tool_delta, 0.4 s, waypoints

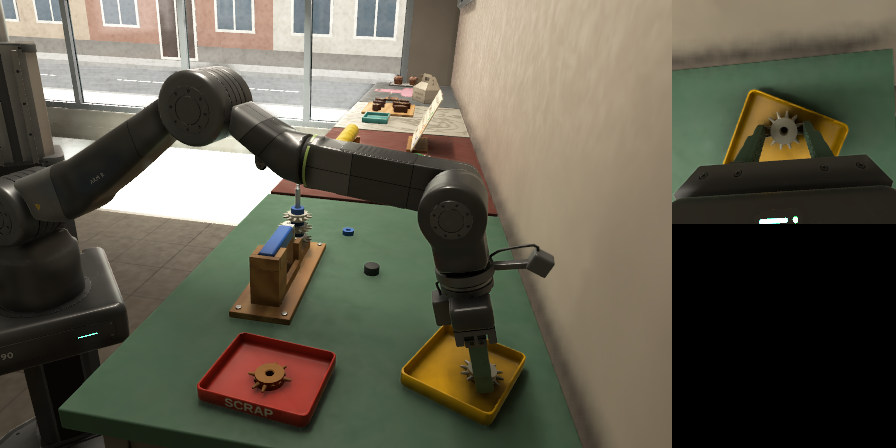R 208 406 508, 28 96 -5, -18 0 -98, 54. Base. Camera 1277, 2 38 92, 100 -4 0

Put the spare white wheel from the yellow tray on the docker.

R496482444500500500494 B500500500
